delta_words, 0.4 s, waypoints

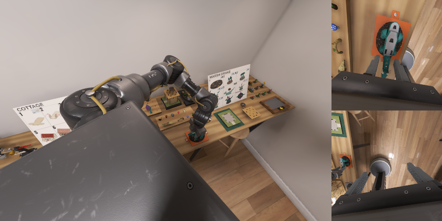R 535 311 5, 0 100 0, 64 0 -77, 110. L 188 674 325, 1 100 0, 36 0 -93, 40. Base. Head 50 53. Camera 760, 0 80 61, 100 0 0

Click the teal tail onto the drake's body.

R right 0 L left 2 up 30 ccw 1 open 4 B500500500
